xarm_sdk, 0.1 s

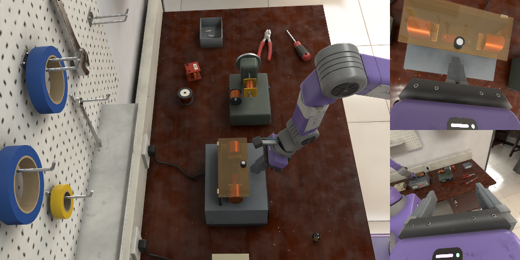R 405 -97 481, 20 92 -33, 98 -20 2, 94. L 22 611 139, 0 54 -84, 100 0 0, 0. Camera -809 678 1408, 61 8 -79, 2 -100 -8
right.set_servo_cartesian([404.6, -96.9, 481.5, 177.2, -70.5, 80.8])
right.set_gripper_position(850)
left.set_servo_cartesian([21.9, 611.1, 139.1, 180.0, -32.9, 90.0])
left.set_gripper_position(0)

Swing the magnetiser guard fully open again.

right.set_servo_cartesian([404.7, -97.1, 481.5, 177.2, -70.5, 80.8])
left.set_servo_cartesian([19.2, 625.9, 136.3, 179.9, -32.9, 90.1])
